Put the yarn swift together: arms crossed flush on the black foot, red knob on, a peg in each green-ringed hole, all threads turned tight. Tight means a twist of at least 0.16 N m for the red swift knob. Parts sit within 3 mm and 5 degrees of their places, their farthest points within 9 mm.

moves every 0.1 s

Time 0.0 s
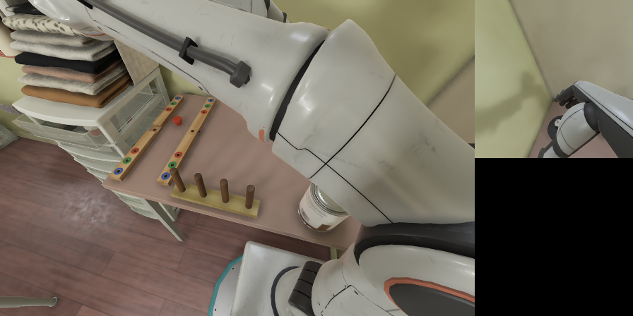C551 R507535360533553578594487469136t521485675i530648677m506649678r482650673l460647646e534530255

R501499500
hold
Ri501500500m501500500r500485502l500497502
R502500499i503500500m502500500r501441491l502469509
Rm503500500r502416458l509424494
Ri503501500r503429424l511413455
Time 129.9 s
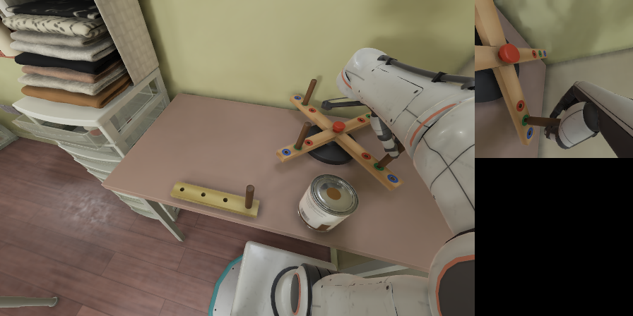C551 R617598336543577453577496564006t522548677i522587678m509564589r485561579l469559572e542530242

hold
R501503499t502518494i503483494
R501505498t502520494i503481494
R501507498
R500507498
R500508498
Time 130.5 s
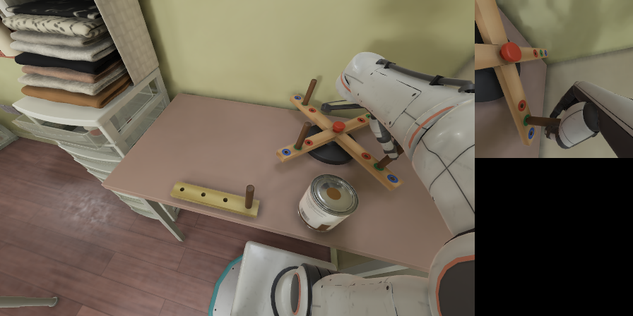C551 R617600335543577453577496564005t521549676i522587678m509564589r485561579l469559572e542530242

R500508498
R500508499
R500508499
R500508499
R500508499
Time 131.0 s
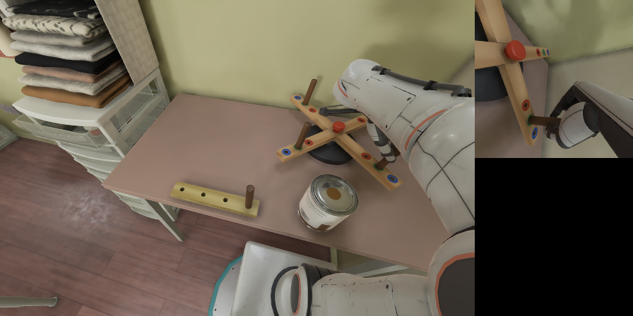C551 R617603335543577453577496564004t520550676i522587678m509564589r485561579l469559572e542530242

R500505499
hold
Rt506518494
hold
R500503500
R500501501
R500499502
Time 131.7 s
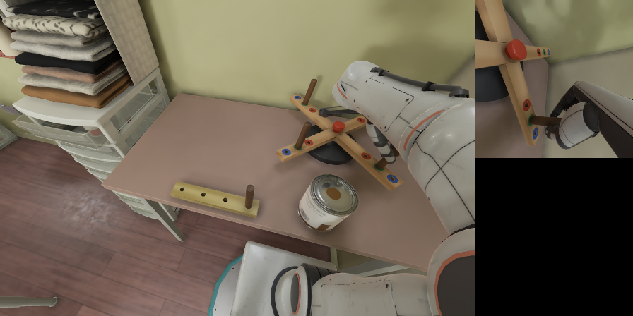C551 R617603335543577453577496564004t520550676i522587678m509564589r485561579l469559572e542530243

R499498502
R499497502t504514496i502486496
R500497501t501505499i500495499
R500497500t500499500i500501500
R500498500t500499500i500501500
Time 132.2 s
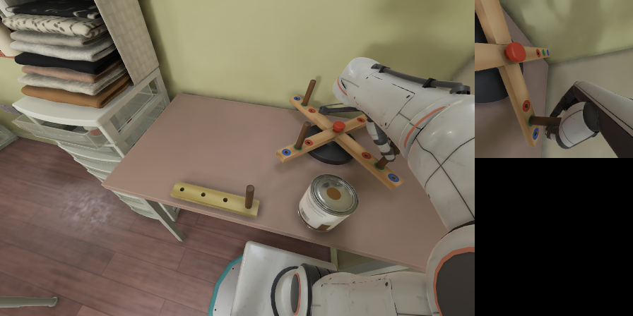C551 R616602336543577453577496564006t520549676i522588678m509564589r485561579l469559572e542530243

Rt500498500i500502500
Rt500498500i500502500
Rt500493500i499505500m500499503r500499502l500499502
Rt501488500i500509500m500501506
Rm500500507r500497509l500499506
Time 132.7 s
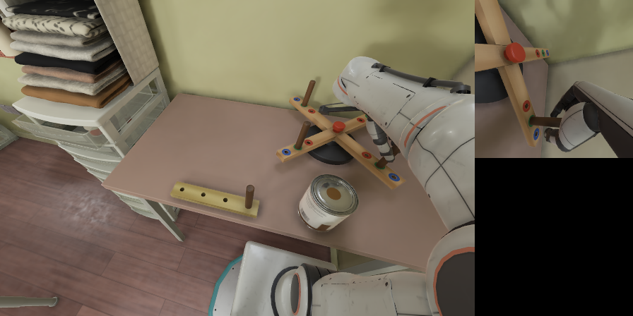C551 R616602336543577453577496564016t520541676i521594678m509564592r485560581l468559573e542530243

Rm500496508r500498506l501497509
R501499499t501498500m499498509
Rm499499508r500500503l501500504
Rm499502507l501500503
R500500499m500501505r500500503
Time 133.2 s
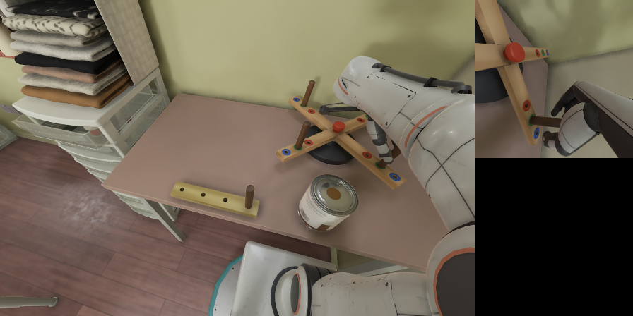C551 R617602336543577453577496564024t521535676i522599679m509562604r486558589l469557582e542530243

Rm500500504r500500503
Rr500500503l501499501
Rm500500501r500500503
R498497501r500499502
R495491505m500501499
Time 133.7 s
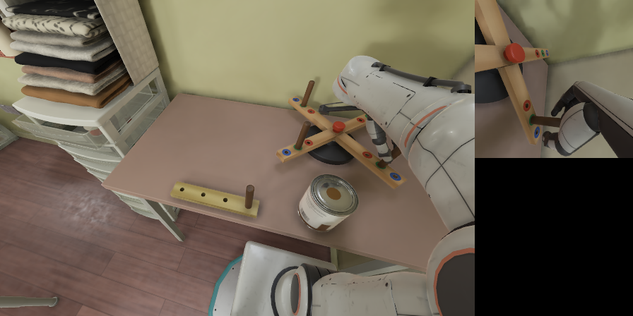C551 R616601336543577453577496564024t521535676i522599679m509562608r486557594l470555585e542530243

R492482509m500500498
R489472512
R479469511500499500500
R464473506500497500500
R453482501500495500500
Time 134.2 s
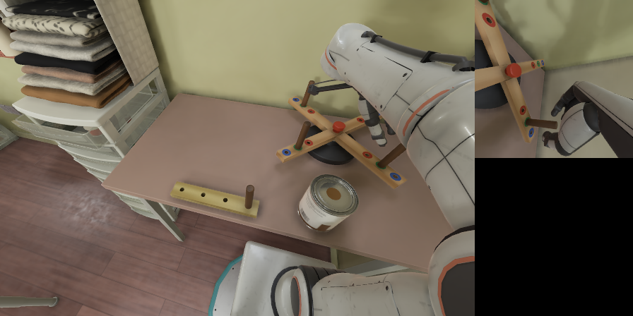C551 R603587341545577455575495566024t521535676i522599678m509562606r486557594l470555584e543530243

R447490500500494500500
R445498499499494501500
R445501498499494501500
R444501496499494501500
R443501493499495501500
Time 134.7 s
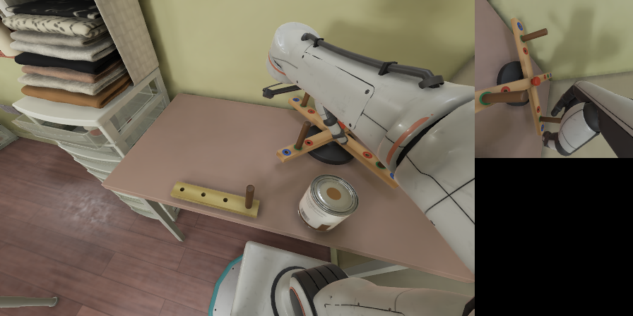C551 R574586341551577461566494575024t521535676i522598678m509562606r486557594l470555584e545530238

R446501490500495501500
R446501487500495501500
R448501483499495502500
R448501481498495502500
R449501478499495501500
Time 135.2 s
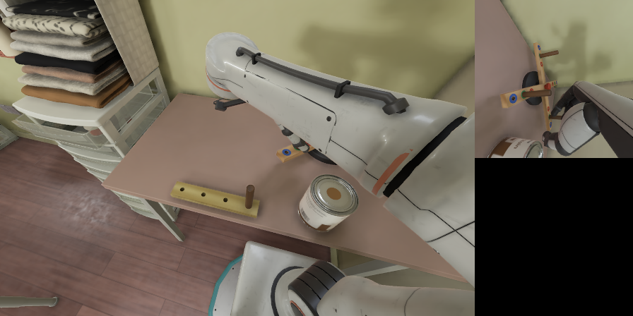C551 R544586334555577467557494582024t521535676i522598678m509562606r486557594l470555584e549530238

R449501475499496501500
R451501473499496501500
R453501472498496501500
R453502471498496501500
R452503471498496501500
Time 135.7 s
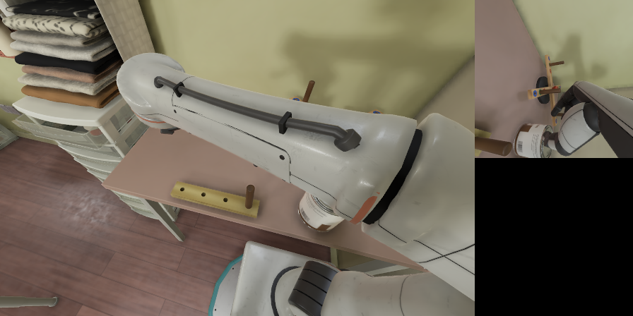C551 R517586320558577473549493587024t521535676i522598678m509562606r486557594l470555584e550530242

R455511474498496501500
R460524477499497501500
R471534482499498501500
R484539489
R494535495
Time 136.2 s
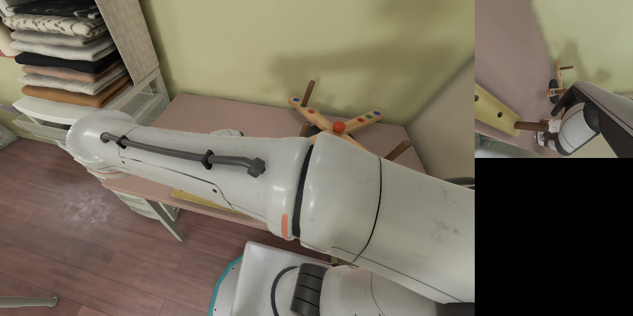C551 R501601311560576476544493589024t521535676i522598678m509562606r486557594l470555584e542530248

R499526499
R501514500
R502505500
hold
R501500499
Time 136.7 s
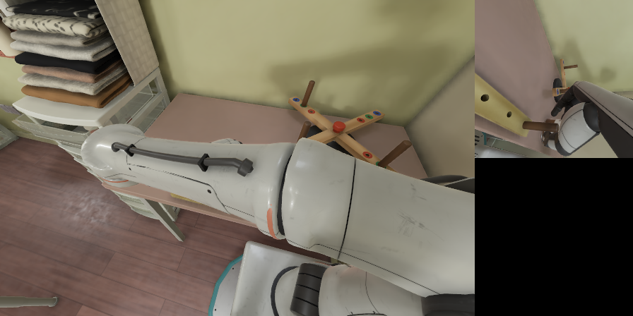C551 R501607310559577475545494589024t521535676i522598678m509562606r486557594l470555584e541530249

hold
R503502499
R506506498
R510510497
R511513496
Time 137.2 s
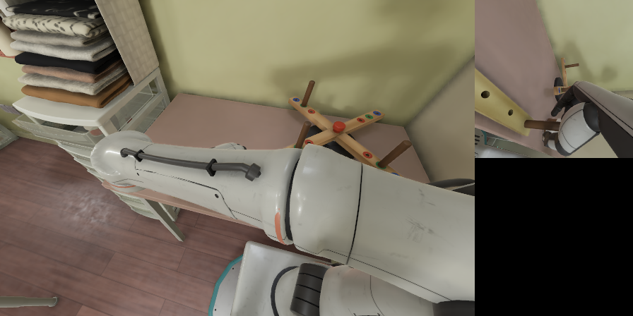C551 R503610309559577475545495589024t521535676i522598678m509562606r486557594l470555584e542530248

R511512496
R509509497500499500500
R506506497
R503503498
hold
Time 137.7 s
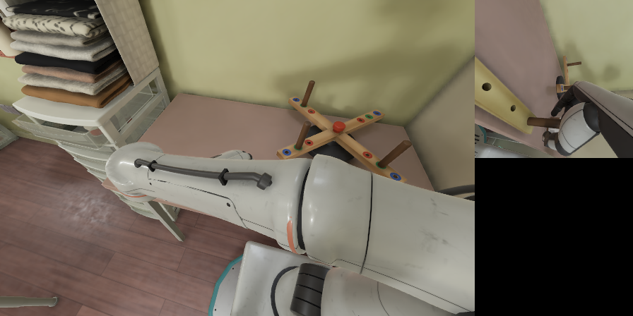C551 R506614308559577475544495590024t521535676i522598678m509562606r486557594l470555584e544530247

hold
hold
hold
R502499501
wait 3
Rt500504500i499494499
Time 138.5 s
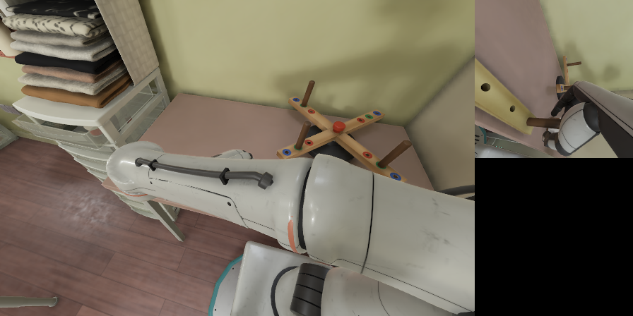C551 R506614308559577475544495589024t521535676i522598678m509562606r486557594l470555584e544530247

hold
Rt500504500i499494500
Rt500504500i500496500
Ri500496500
Rt500504500i501494500
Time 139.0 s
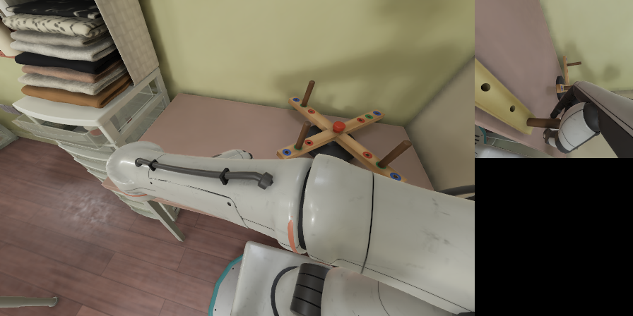C551 R506614308559577475544495589014t522541676i522591678m509562606r486557594l470555584e544530247

Rt500504500
Rt500504500i501495500
Rt500504500i500495500
Rt500501500i500497500
Rt500504499i500495498m500500499r500500499
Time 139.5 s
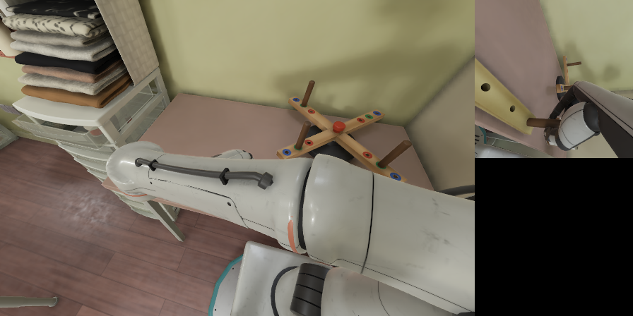C551 R506614308559577475544495589008t522544677i522586679m509562606r486557594l470555584e544530247

Rt500509497i501491496m500500496r500500496l501501497
Rt501514496i502487496m500499495l501501496
Ri502488496m500500495r500500496
R501497500m500500495r500500496l501501496
R501492500m500500495r500501496
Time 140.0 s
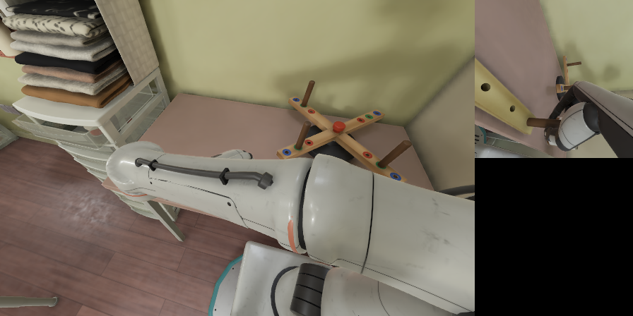C551 R506614308559577475544495589006t521545676i523584678m509562600r486557589l470556580e544530247

R501488500m500500496r500501496l501501497
R502487499m500500496r500501496l500501497
R502485499m500500496r500501496l500501497
R501483500
R501484500m500500496r500501497l500501497
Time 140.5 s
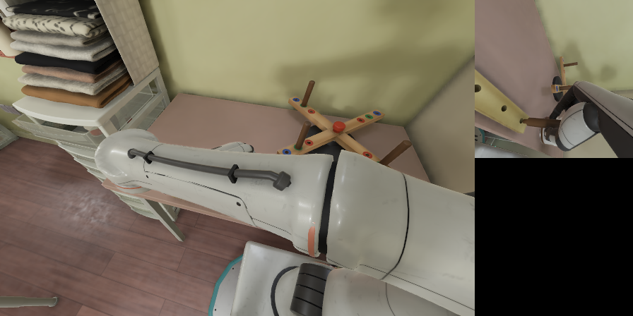C551 R506606308559577476544494590006t521545676i523584678m509562593r486558583l470558575e547530246

R501487500
R501491500m500501497r499502498l500501498
R501496500
hold
Rm500501499r500502499
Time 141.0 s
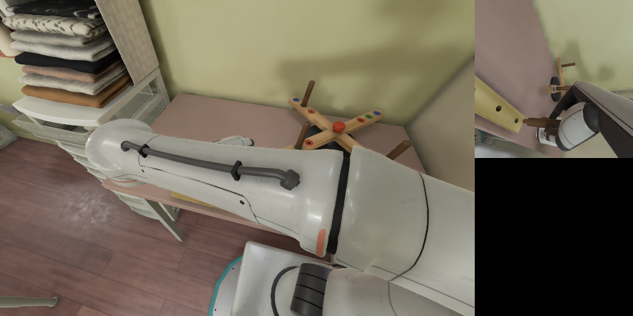C551 R506602308559577475544495589007t521545676i523584678m509563590r486560580l469559573e547530246

hold
R504497502
R509493505
R517486510500499500500
R524480516
R531474521500498500500
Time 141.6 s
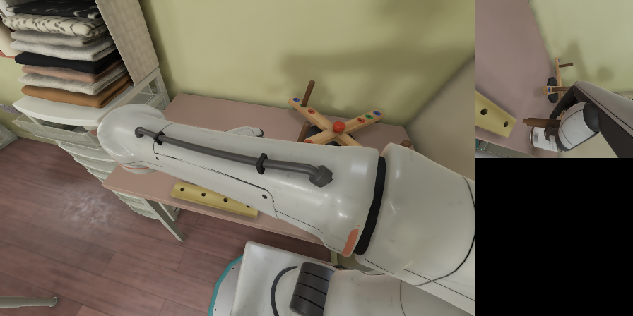C551 R513597312559577476544495590007t521545676i523584678m509564589r486561580l469559572e551530243

R535470524500498500500
R538468525501498500500
R539471526501497499500
R541475528
R543479530501497499500
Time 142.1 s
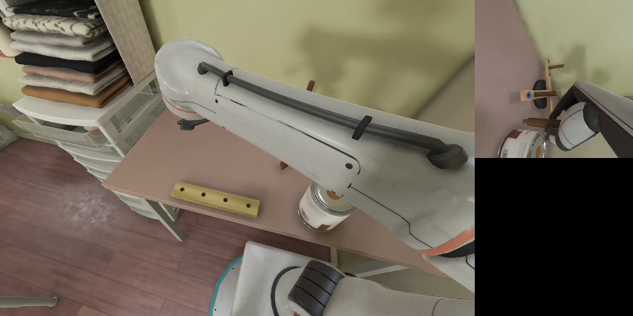C551 R531583325560577477541495591007t521545676i523584678m509564589r486561580l469559572e556532234

R544485530501497499500
R545491531
R545496532502497499500
R546499532502497499500
R546500532502497499500
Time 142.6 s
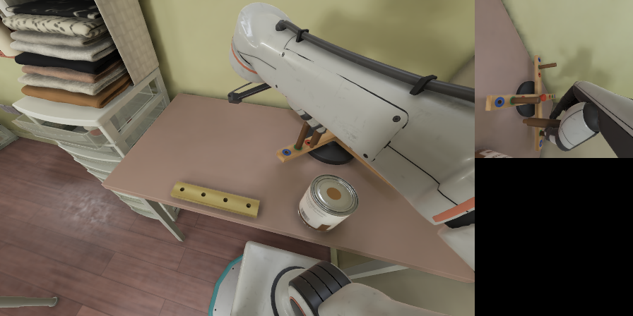C551 R557577343560577478538496592007t521545676i523584678m509564589r486561580l469559572e551532230

R546500532502497499500
R546499532502497499500
R546499532502497499500
R546500532502497499500
R545500532502497499500
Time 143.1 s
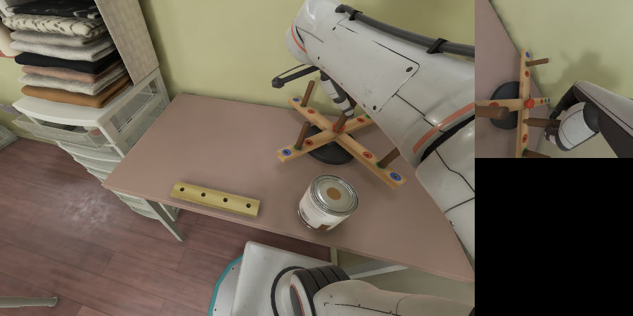C551 R582577360561577480535496594007t521545676i523584678m509564589r486561580l469559572e544530237

R546501532502497499500
R545501532502497499500
R545503532
R546505532502497499500
R546509532
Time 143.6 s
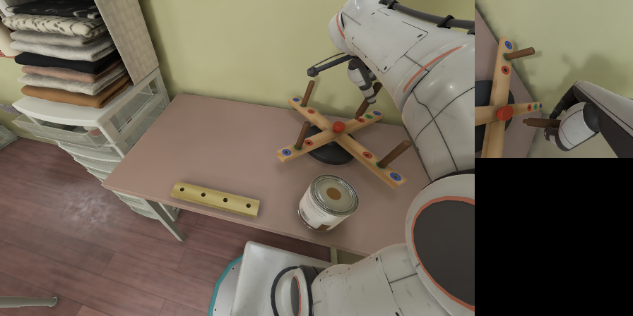C551 R607578378562577483532496595007t521545676i523584678m509564589r486561580l469559572e544530253

R545512531502497499500
R543515530501496499500
R543517530
R541517528502497499500
R536517525502497499500
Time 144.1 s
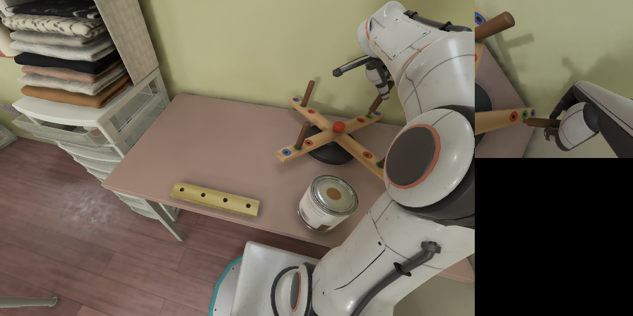C551 R631586394562577485528496596007t521545676i523584678m509564589r486561580l469559572e552534272

R527515519
R514515511501498499500
R505511504
hold
hold
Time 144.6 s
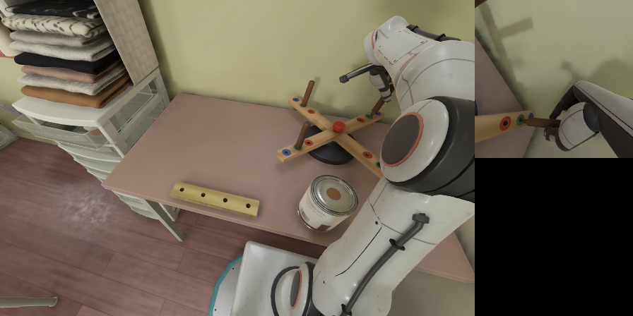C551 R639593400563576487525495597007t521545676i523584678m509564589r486561580l469559572e555536278

hold
R499500499501500500500
hold
hold
R500499499
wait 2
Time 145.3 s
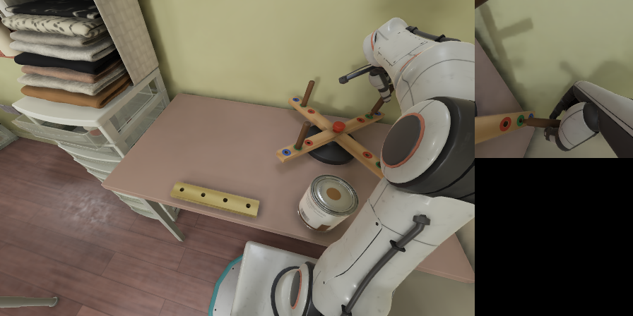C551 R638593400564576488525494597007t521545676i523584678m509564589r486561580l469559572e555536278

R500502501498500501500
R499505502497500502500
R499506501498500502500
R500504499
R500504498
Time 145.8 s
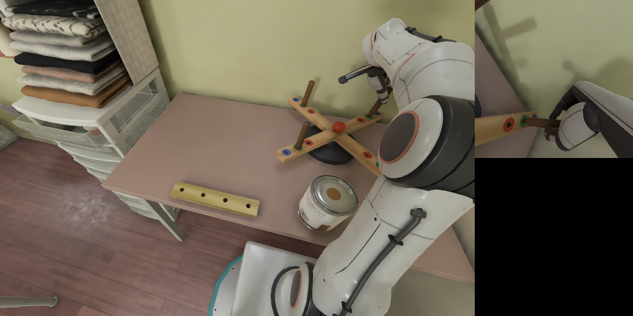C551 R638596400562577486525497597007t521545676i522584678m509564589r486561580l469559572e556537280

R500505499t502514496i502489497
R500505499
R500504499
R500503499
hold
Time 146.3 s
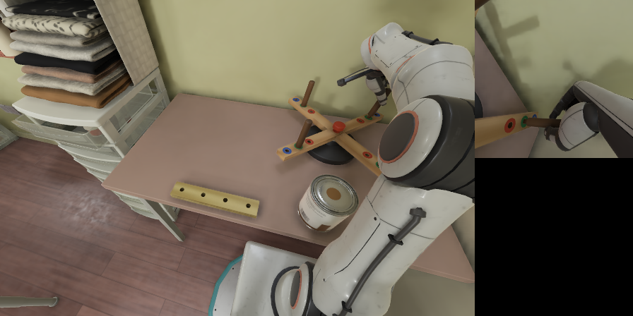C551 R638597401562577486525497597007t522546676i523585678m509564589r486561580l469559572e556537280

hold
hold
R500503498t502517495i502483494
R501506498t502518495i502482494
R501507498t503519495i503481494
R501508498
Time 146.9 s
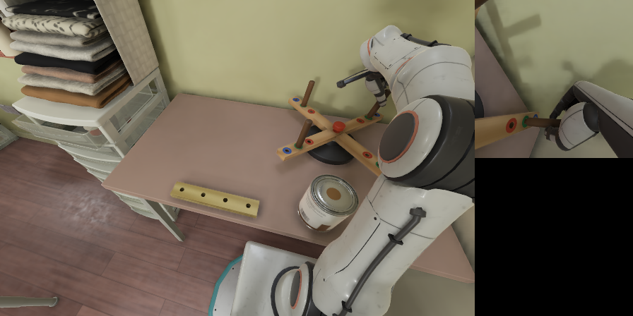C551 R639599400562577486525497597006t521547676i522585678m509564589r486561580l469559572e556537280

R501509499
R501509499
R500509498
R500508497
R500508498
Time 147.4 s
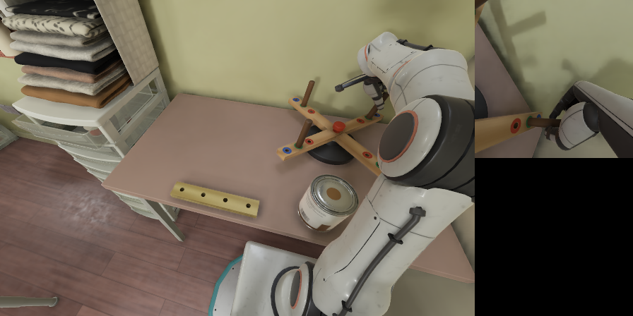C551 R639602400562577486525497597006t521547676i523585678m509564589r486561580l469559572e556537280

R500506498
hold
hold
R500503499
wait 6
R499499498
R498496498t504514496i502486495
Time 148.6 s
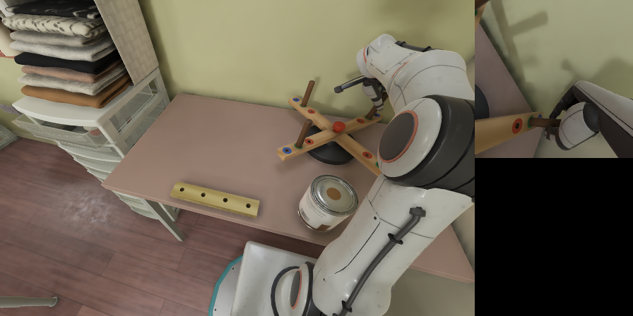C551 R638603400562577486525497597006t521547676i523585678m509564589r486561580l469559572e556537280

R498496498t501505499i500495499
R499497499t499500500i500501500
R500498499t499499500i500501500
Rt499498500i500502500
Rt500498500i500502500
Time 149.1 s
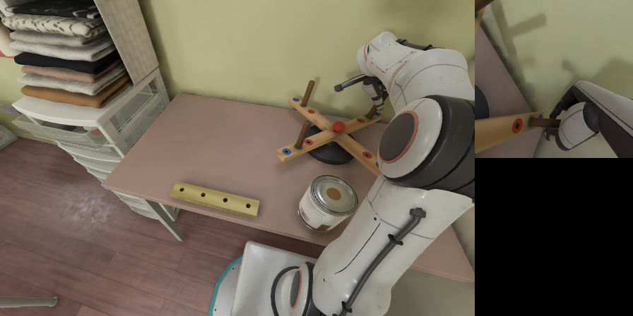C551 R638602400562577486525497597009t521545677i523587678m509564589r486561580l469559572e556537280

Rt500495500i499507500m500499502r500499502l500499502
Rt500490500i499511500m500500503r500500505
Rt501492500i499509500m500498510r500499506l501497507
R499498498m500499506r500495506l501499504
Rm499499510r500496506l501497505
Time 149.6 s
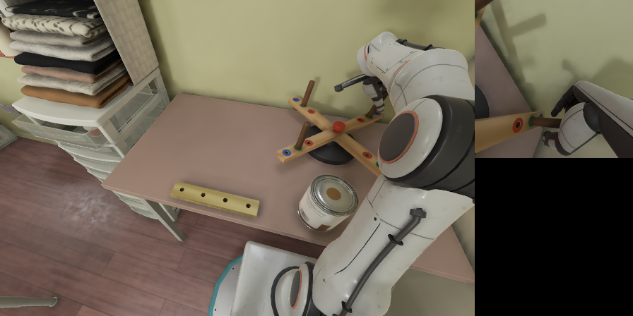C551 R638602400562577486525497597023t521535677i522598679m509562596r486560585l469557577e556537280

R499499498m499500508r500498506l501498504
Rr500501505l501498504
Rr500500503
Rm500500502r500500502l500501502
R498496500
